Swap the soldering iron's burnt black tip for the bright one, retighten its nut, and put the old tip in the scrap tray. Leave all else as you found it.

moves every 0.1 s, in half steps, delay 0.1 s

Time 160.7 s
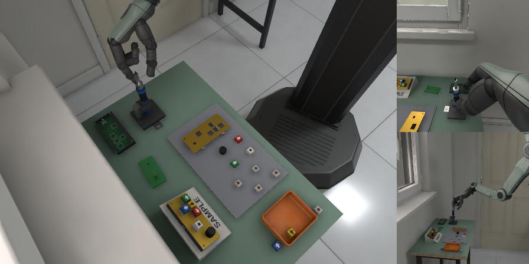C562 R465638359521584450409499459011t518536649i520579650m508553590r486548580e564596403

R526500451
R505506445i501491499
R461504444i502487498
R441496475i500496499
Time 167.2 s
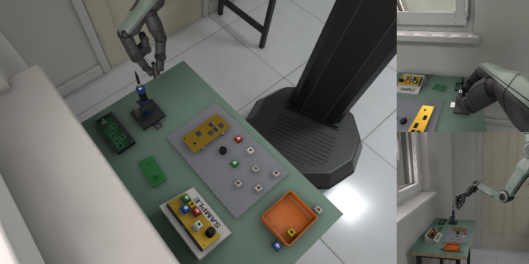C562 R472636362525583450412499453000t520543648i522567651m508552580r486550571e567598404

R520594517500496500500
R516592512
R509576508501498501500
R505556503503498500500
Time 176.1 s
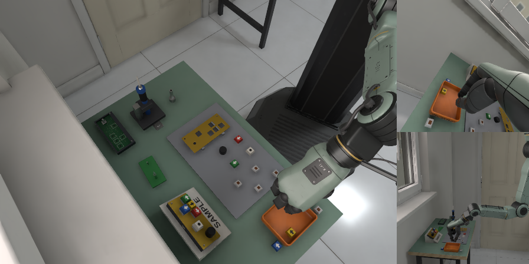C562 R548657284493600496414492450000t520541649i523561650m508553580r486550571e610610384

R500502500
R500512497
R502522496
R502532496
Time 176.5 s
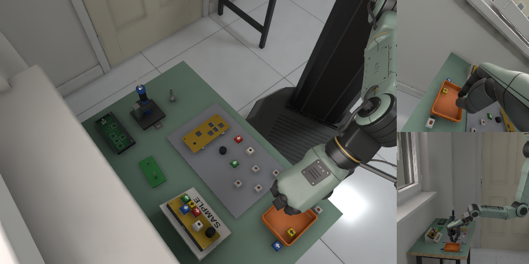C562 R548660283494600496414492450000t520541649i523561650m508553580r486550571e610610383

R501538499
R500534500
R500526500
R500512500
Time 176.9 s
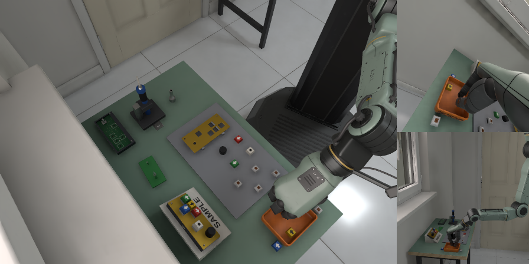C562 R548666283494600496414493450000t520541649i523561650m508553580r486550571e610610383

hold
hold
hold
R499502501501500501500t500504499i500499500
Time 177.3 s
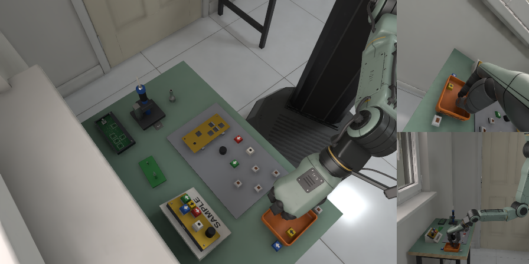C562 R548667283494600496414492450000t520541649i523561650m508553580r486550571e610610383

Rt499500500i500501500
Rt500499500
Ri500501500
Rt501500500
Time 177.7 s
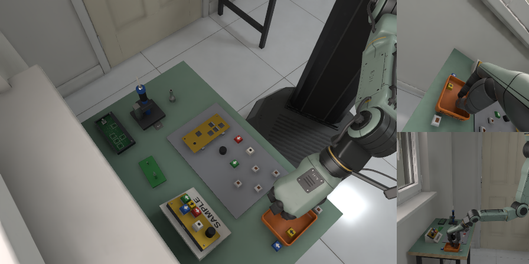C562 R548667283493600496414492450000t520538649i523560650m508553580r486550571e610610383

Rt501500499i499504501
Rt501497499i499509502m500500501
Rt500493499i497518501m500500505r500499504
Rt500490499i497525500m500500507r500499506
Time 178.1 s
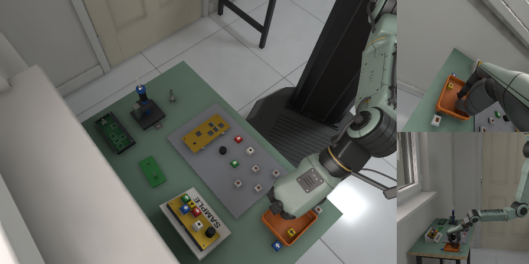C562 R548667283493600496414492450002t520536649i522562650m508553581r486550571e610610383

Rt499494500i498515499m500500507r500499506
Rt500499500i500503499m500499504r500499505
Rt500503501m500500502
Rt500504501m500500501
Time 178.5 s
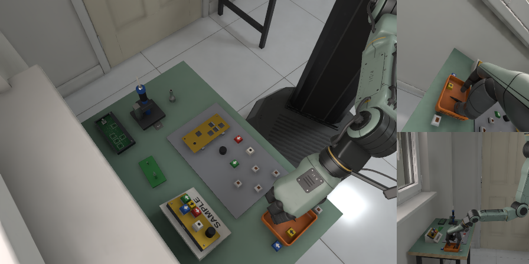C562 R548667283493600496414492450018t520530648i520580650m508552588r487549578e610610383

Rt500504500i500498500r500500501
Rm500500501
hold
Rt500502500
R500498500
R500496500t499501500
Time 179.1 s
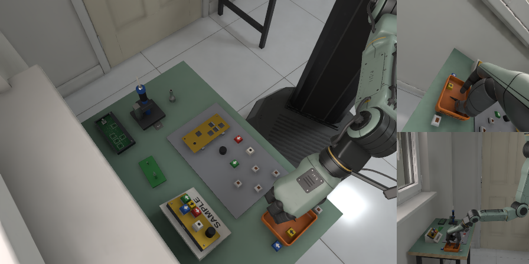C562 R548667283493600496414492450012t520534649i521577650m508552589r487548580e610610383

R500494500
R500484500
R501470501
R494450502
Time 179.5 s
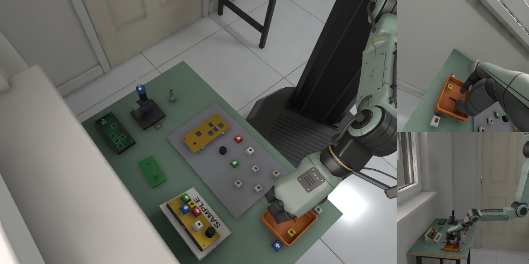C562 R548665283493600496414492450010t519535649i521577650m508552589r487548580e610610383

R481432506
R457434512
R429452520
R411472526
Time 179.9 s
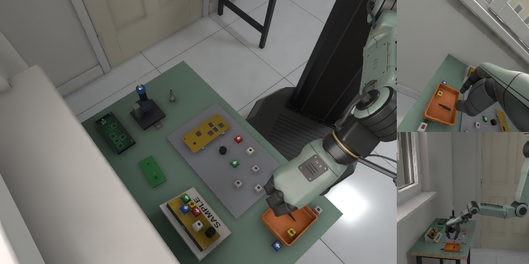C562 R541651285493600496414492450010t519535649i521577650m508552589r487548580e607609382

R402488528
R400494529
R400494529
R400494529
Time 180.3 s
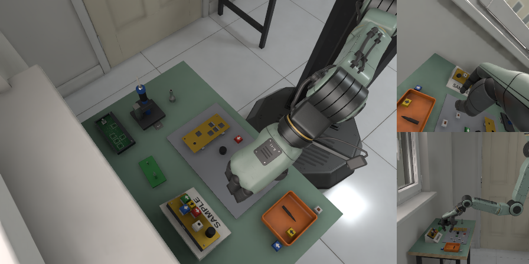C562 R519649291494600496414493449010t519535649i521577650m508552589r487548580e599607379

R400494529
R400494529
R400494529
R400494529
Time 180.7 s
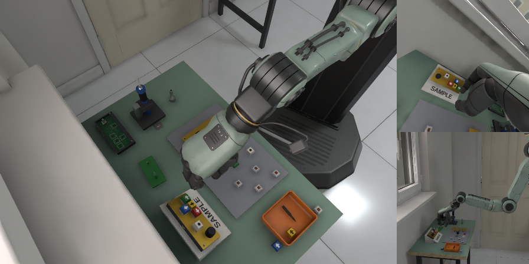C562 R497647298494600496414493449010t519535649i521577650m508552589r487548580e587603375

R400494529
R409502527
R424516522
R449530515
